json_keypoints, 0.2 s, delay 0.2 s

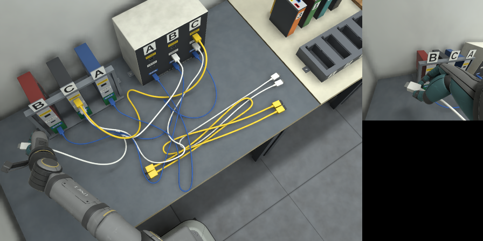R 586 171 197, 39 48 -78, 77 -63 0, 7, tips 13 25 104, 14 52 106, 6 37 52. Base. Camera 90 -28 1127, 32 -21 -92, -55 -84 0
{"arm": {"points": [538.7, 112.6, 291.0, 575.5, 179.4, 197.3, 596.4, 162.2, 197.2], "thumb": [13.0, 25.1, 104.1], "index": [14.1, 52.1, 105.5], "middle": [5.7, 37.5, 52.5]}, "base": [0.0, 0.0, 0.000]}

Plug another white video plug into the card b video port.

{"arm": {"points": [535.4, 87.2, 287.4, 594.2, 132.5, 192.5, 604.1, 115.2, 192.5], "thumb": [14.5, 38.3, 100.0], "index": [15.0, 38.8, 101.3], "middle": [5.7, 37.5, 52.4]}, "base": [-0.1, 0.0, 0.000]}
